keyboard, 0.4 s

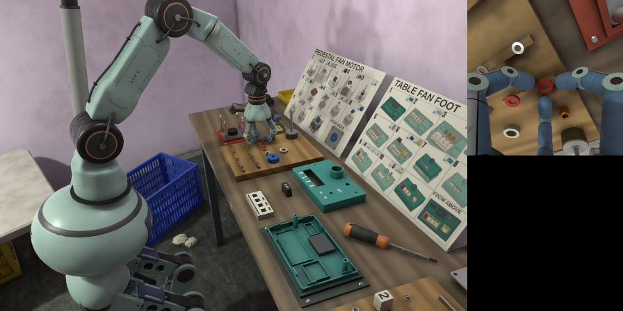R 32 600 1132, -3 100 0, 71 2 71, 28, tips 0 -22 133, 19 11 132, -19 11 133. Base. Camera 633, -5 50 87, 100 9 0

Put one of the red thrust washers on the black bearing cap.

> x9 thumb 0 5 0 index -4 -1 0 middle 4 -1 1
